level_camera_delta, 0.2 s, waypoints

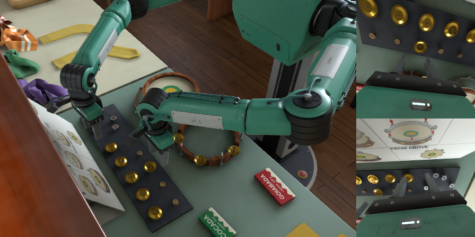R -280 784 737, 1 100 0, -65 1 76, 52. L -71 808 651, 0 100 1, -58 -1 81, 52. Base. Camera 877, -1 71 71, 100 1 0

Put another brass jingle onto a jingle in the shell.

R466502496499512501500 L472516494499501501500 B500500500
